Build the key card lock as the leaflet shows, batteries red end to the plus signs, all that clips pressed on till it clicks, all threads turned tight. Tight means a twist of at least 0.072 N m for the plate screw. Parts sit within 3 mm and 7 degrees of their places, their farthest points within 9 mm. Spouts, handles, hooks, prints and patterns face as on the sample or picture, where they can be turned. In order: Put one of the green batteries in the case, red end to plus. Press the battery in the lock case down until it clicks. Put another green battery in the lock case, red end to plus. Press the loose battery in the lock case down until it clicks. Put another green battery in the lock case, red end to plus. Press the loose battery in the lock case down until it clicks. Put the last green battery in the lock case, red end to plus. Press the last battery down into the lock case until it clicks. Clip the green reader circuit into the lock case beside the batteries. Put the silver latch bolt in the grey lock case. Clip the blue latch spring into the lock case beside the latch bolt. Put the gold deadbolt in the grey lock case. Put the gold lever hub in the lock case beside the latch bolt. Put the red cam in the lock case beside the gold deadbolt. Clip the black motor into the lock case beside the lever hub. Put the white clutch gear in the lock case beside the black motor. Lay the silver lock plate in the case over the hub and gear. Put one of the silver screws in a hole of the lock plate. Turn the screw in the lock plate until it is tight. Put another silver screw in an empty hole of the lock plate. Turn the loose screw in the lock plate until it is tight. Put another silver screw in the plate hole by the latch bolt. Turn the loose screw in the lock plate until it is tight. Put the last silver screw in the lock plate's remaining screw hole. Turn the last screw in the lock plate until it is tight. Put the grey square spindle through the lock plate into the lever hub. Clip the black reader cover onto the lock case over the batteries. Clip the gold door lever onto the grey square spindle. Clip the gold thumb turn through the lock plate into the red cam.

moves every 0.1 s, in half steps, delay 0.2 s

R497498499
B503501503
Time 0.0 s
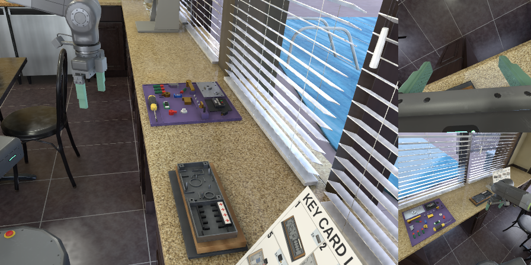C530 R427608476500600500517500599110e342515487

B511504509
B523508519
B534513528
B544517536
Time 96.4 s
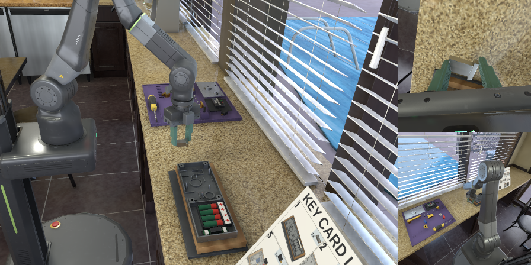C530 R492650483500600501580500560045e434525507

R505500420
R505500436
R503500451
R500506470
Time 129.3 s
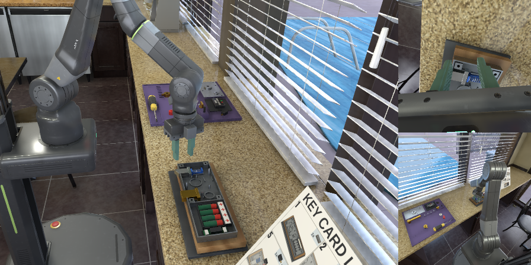C530 R493650471500600499584500555040e435527503

R481498610500466500500
R483498609502468499500
R482500607503468501500
R482500607501468502500
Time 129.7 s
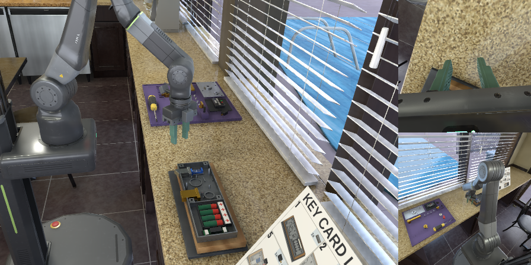C530 R489650497500600499565500576040e429522517

R482498607500468500500
R482498607502468499500
R482498607502466499500
R482500607501466502500
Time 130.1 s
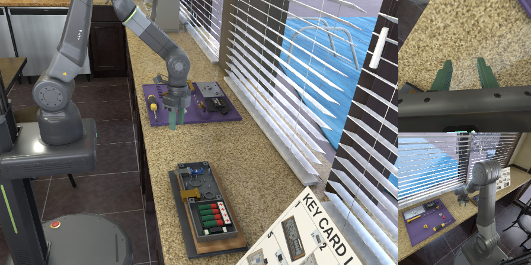C530 R486650517500600499548501588040e426521524

R482500607501468502500
R484500606502468499500
R484498606502468499500
R484498606503468501500
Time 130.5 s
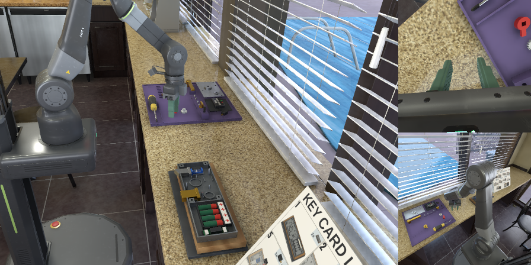C530 R482650541500600499524501597040e423521534

R484498606503466501500
R482500607500466500500
R482500607500468500500
R484498606503468501500
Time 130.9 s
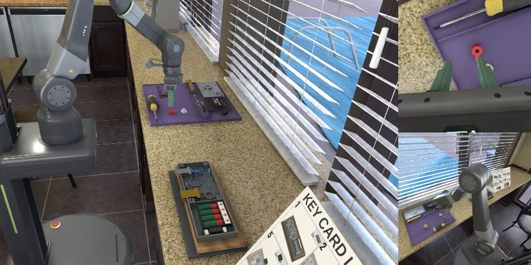C530 R478650567500600500496500600040e420523546

R483498604503468501500
R484500602500468500500
R484502597500470500500
R485506587503474501500
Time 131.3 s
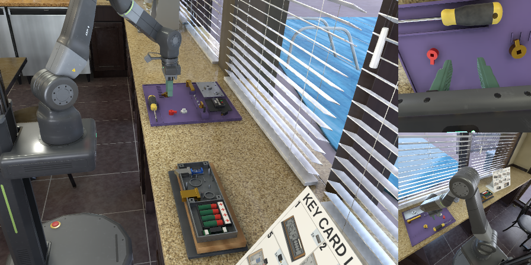C530 R474650590500600500472500596040e419526557

R487510573503476501500
R491518555502480499500
R493522538502486499500
R496522518500490500500
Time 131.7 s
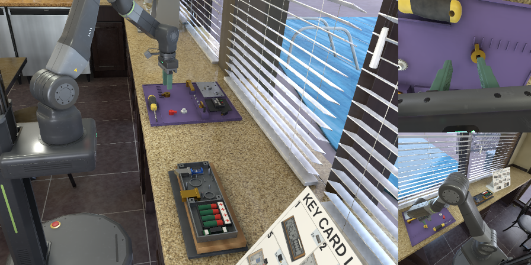C530 R471652608500600500454500589040e419531566

R498518505
R498510501
R499502498
hold
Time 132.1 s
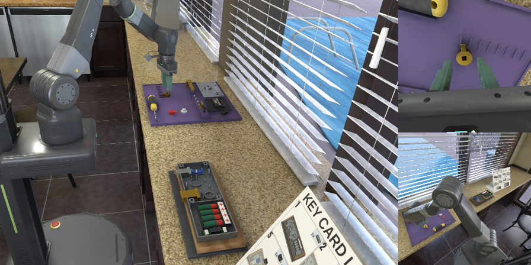C530 R470657612500600499449501586040e420533569

hold
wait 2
R498498496
R499498494
hold
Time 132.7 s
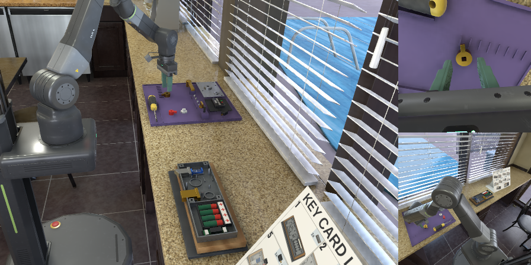C530 R470657612500600500449500586040e420533569

hold
hold
R499508498
R500520500
R500526500
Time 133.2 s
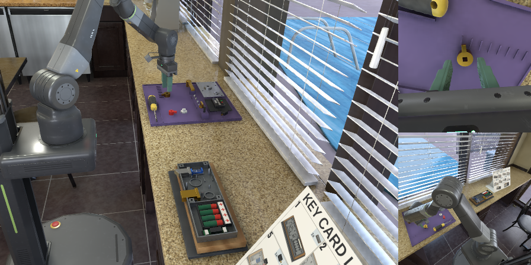C530 R470657612500600500449500586040e420534570

R499524498
R498518496
R498512496
R499506498
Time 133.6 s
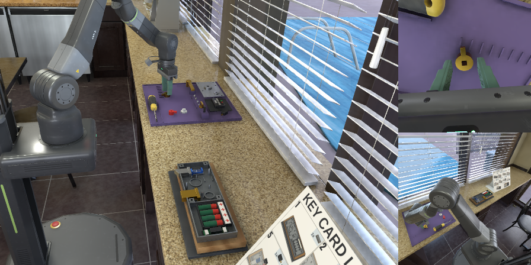C530 R471663612500600500449500586040e422536572

R499502498
hold
hold
R499498498500500500460
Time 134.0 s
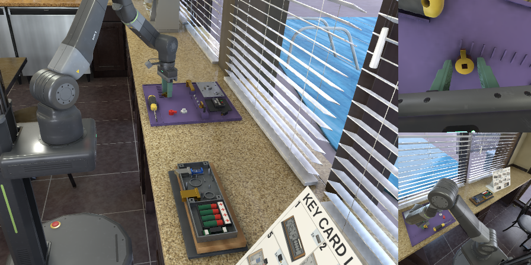C530 R471664612500600500449500586040e423537573

hold
hold
hold
hold
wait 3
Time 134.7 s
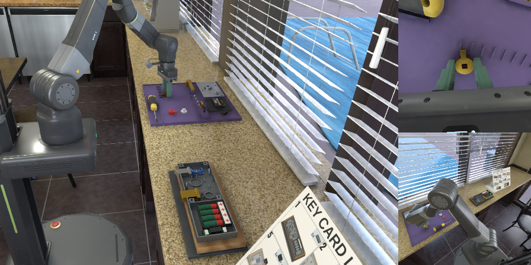C530 R471664612500600499449500586029e423537573

R499482498
R500464496
R499450489502508499500
R502446478502516499500
R509448452500522500500
R514454424498528501500
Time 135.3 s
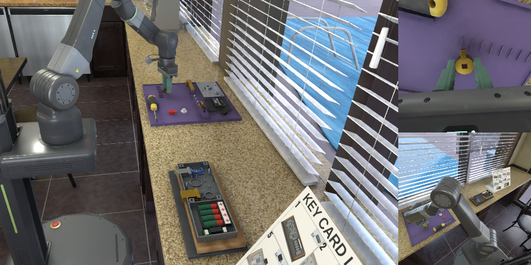C530 R471657611500600500452500588029e420532567

R517470405500532500500
R518486393500534500500
R519494390500534500500
R520496389500534500500
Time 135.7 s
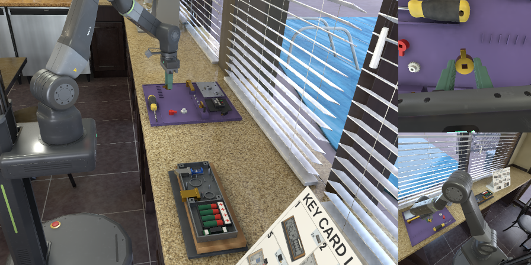C530 R474649594500600500472500596029e419526555

R520498389500536500500
R519498390500536500500
R519500390497534499500
R519498390497534499500
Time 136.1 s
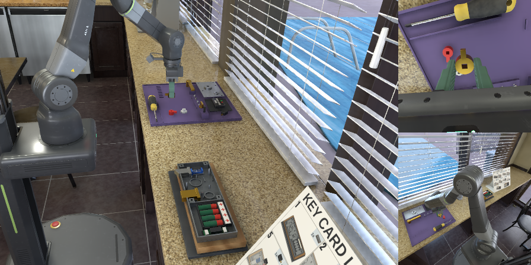C530 R479649570500600501499499600029e420522544

R521498391500534500500
R520498389500534500500
R520498389497534499500
R520498392497534499500
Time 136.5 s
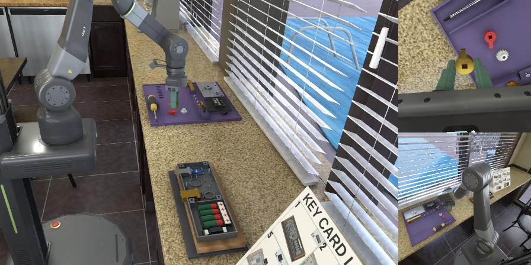C530 R484649547500600501524499597029e423521534

R520498392499534498500
R520498392500534500500
R521498391498534501500
R521500391497534499500
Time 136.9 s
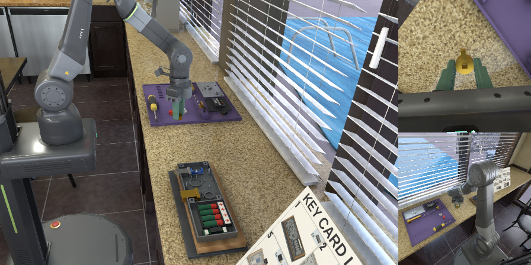C530 R488649523500600501548499588029e426522525

R520500392497534499500
R520498392500534500500
R520498392500536500500
R520498392497536499500
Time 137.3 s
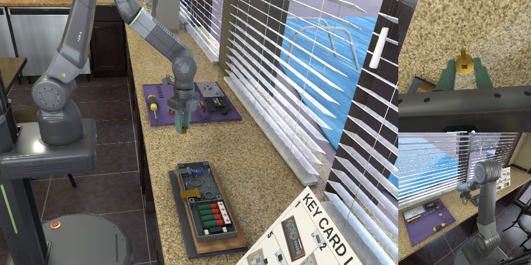C530 R492649503500600500567500575029e430523518

R520498392497534499500
R520498394500534500500
R519500395500534500500
R519500399497532499500
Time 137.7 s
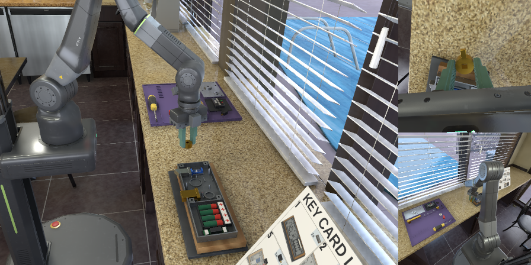C530 R498649476500600500586500552029e437528504

R516500410497528499500
R513502423500524500500
R508506439500520500500
R507508453499516498500
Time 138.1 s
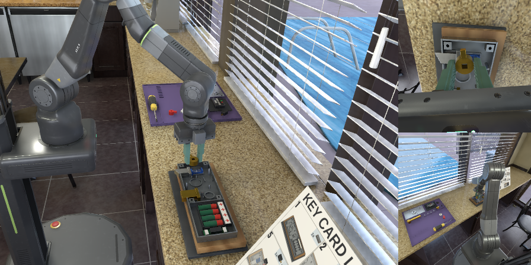C530 R502649455500600500595500531029e442533494

R504512473497510499500
R500514491
R498510501500502500500
hold
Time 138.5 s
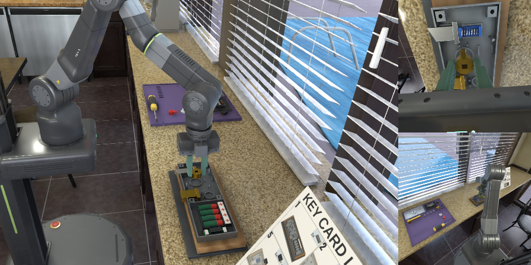C530 R504651447500600500598500521029e445535490

hold
hold
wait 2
R498498505
hold
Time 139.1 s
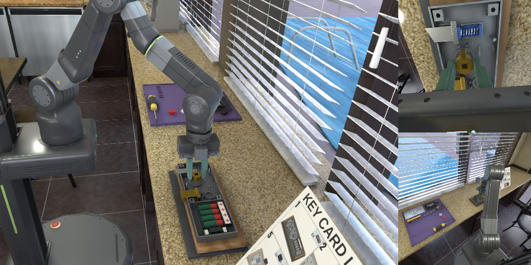C530 R504653446500600500598500520029e445536490

hold
R496496502
hold
R496498502
R498504501
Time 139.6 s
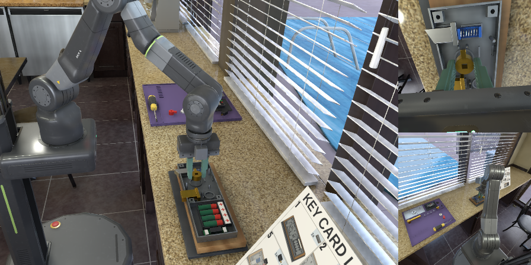C530 R504653447500600500598500520029e445536490

R498508501
R498512501
R496516502
R496516502
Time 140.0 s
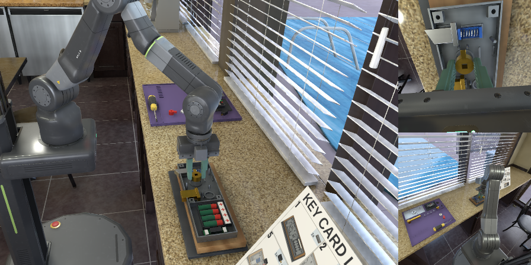C530 R504654447500600500598500520029e446536490

R498514501
hold
hold
R498500501500500500510
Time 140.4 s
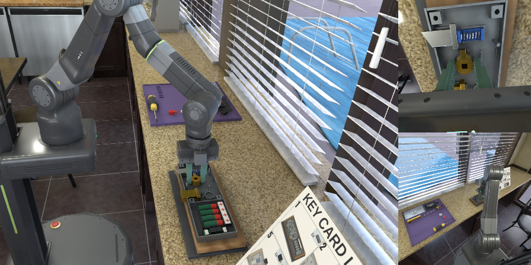C530 R504658447500600500598500520029e447538489

R496500502500500500505
hold
hold
hold
hold
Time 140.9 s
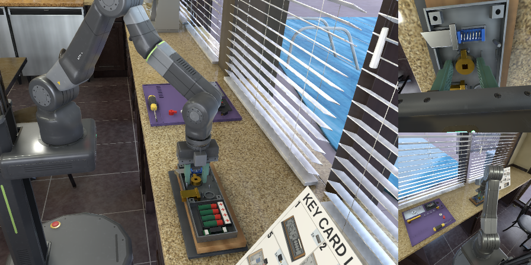C530 R504658447500600500598500520039e448538489

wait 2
R498476501
R498460501
R498468501
R498488501
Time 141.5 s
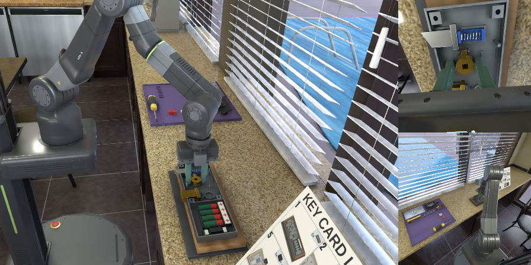C530 R504655447500600500598500520034e446536490

hold
hold
R492492520500494500500
R490486541500488500500
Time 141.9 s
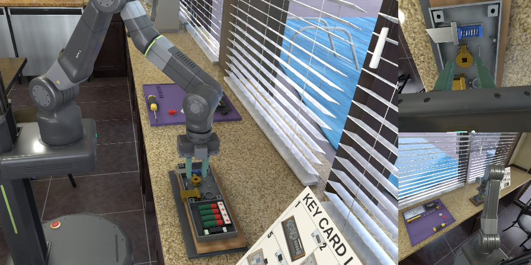C530 R504653447500600500598500520034e445536490

R486486567499480498500
R481492583499474498500
R478494598500470500500
R477496605501468502500
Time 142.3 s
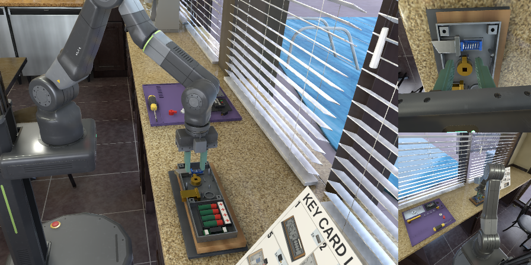C530 R502651455500600500596500529034e443533494

R476498608500466500500
R474498609500466500500
R475498611502468499500
R477498610502468499500
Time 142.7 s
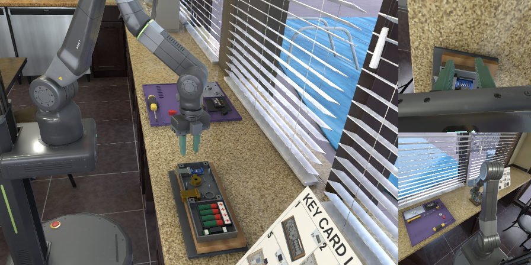C530 R497650480500600499585500553034e436526509

R476498608500466500500
R476498608501466502500
R476500608503468501500
R476500608502468499500
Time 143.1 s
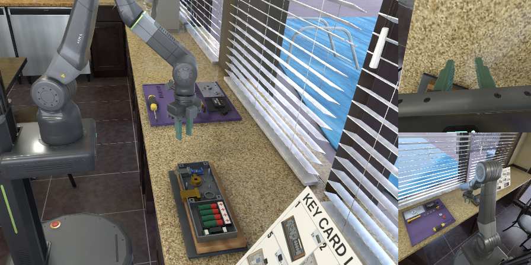C530 R492650503500600499569500573034e430523519

R476498608500466500500
R476498608500466500500
R476500608503468501500
R478498607503468501500
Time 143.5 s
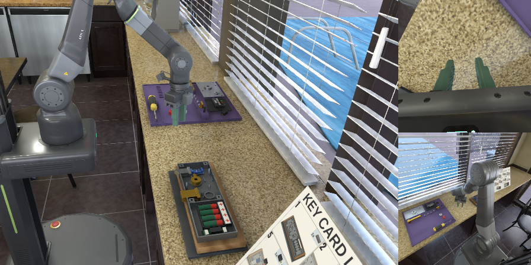C530 R487650527500600499548501588034e425521529

R480498606502468499500
R479502602500468500500
R481506592500472500500
R485510578503476501500
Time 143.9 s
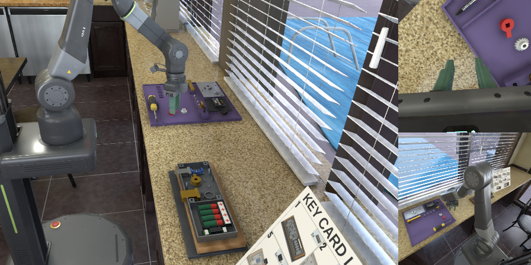C530 R482650550500600500526500597034e422522539

R486518559503480501500
R490524541502484499500
R494524523500490500500
R498520508500494500500
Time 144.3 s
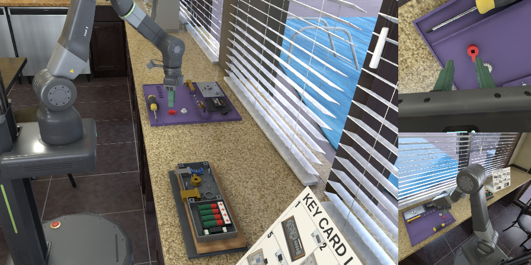C530 R479653564500600500510500599034e422523545

hold
hold
R499498498
hold
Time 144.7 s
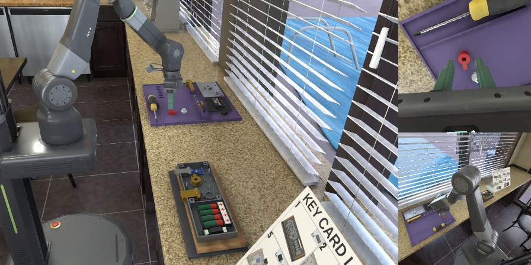C530 R478657568500600500505500600034e424525548

hold
hold
R498500496
R500500496
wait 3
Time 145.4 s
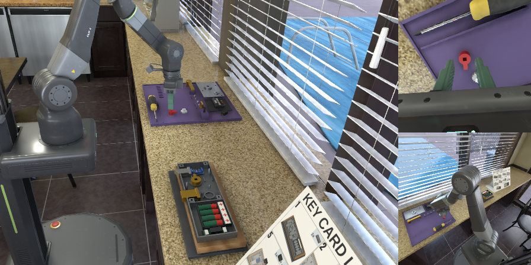C530 R478657567500600500505500600034e425525548

R499510498
R499520498
R500524500
R498524501
R497520499
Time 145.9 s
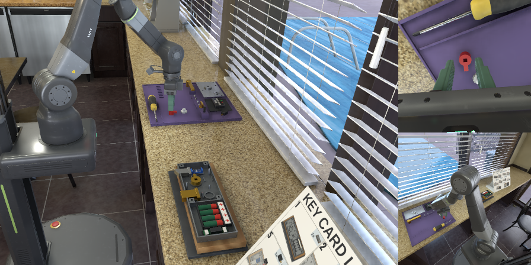C530 R478660567500600500505500600034e426526549

R499514498
hold
hold
hold
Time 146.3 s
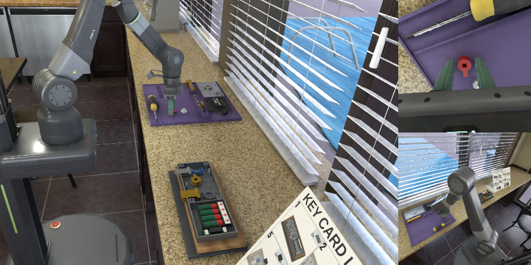C530 R478664567500600500505500600034e429529551

R497500499500500500466
hold
hold
R499498498
hold
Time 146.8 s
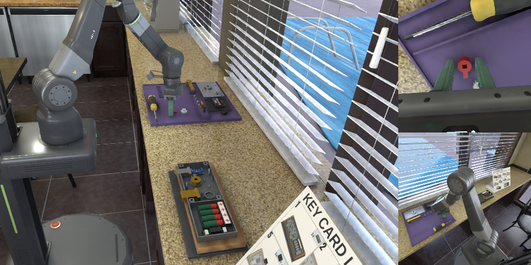C530 R478665567500600500505500600021e429529551

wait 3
R499482498
R499464498
R500452491500512500500
R502448483500526500500
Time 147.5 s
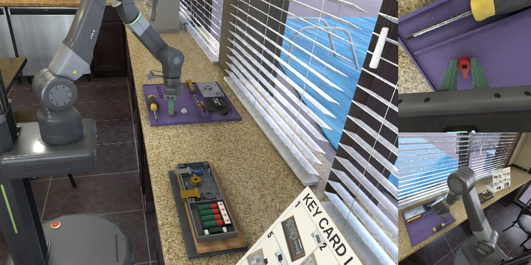C530 R479662567500600500505500600021e427527550

R507452467500534500500
R510460451500538500500
R513474439500540500500
R514484433500538500500
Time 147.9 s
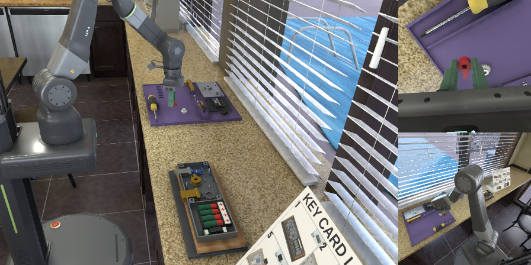C530 R480652562500600500524500597021e422523542

R514492433500538500500
R515496435500538500500
R515498435500540500500
R515498435499540498500
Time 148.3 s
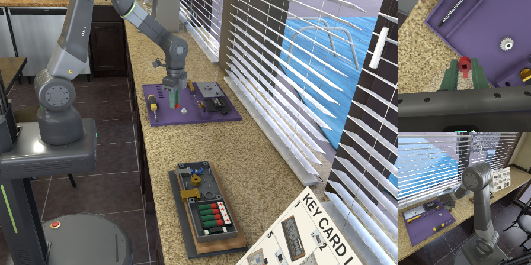C530 R483649548500600500551500586021e423521536

R514498433499538498500
R514498433500538500500
R516498432500538500500
R517500434498538501500
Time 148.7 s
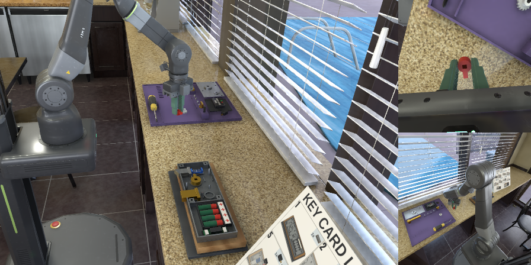C530 R486649536500600500572500570021e424521531

R515500435498538501500
R514500436499538498500
R514498433499538498500
R514498433500538500500
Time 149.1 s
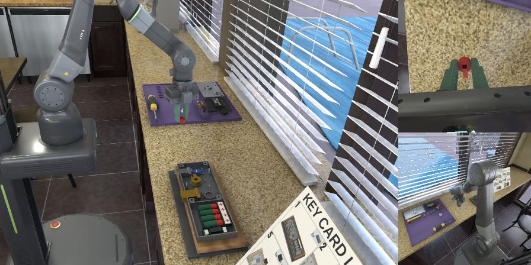C530 R491649520500600500590500543021e428522524

R514500433500540500500
R515500435498540501500
R515498435498538501500
R515498435499538498500
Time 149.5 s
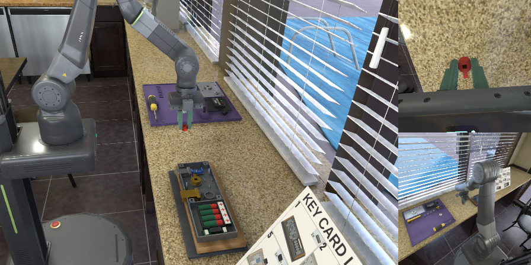C530 R494649506500600501599500515021e432524518

R514498436499538498500
R514498436500538500500
R514500436500538500500
R515498435499538498500
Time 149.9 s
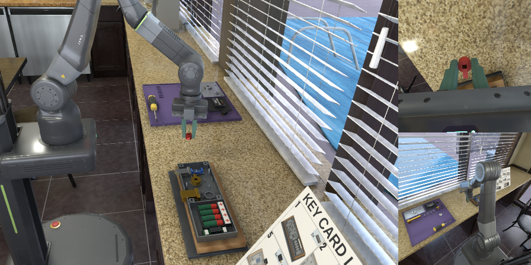C530 R498649493500600500599500490021e435525513

R515498435497538499500
R515498435498538501500
R515498435500540500500
R514500436500540500500
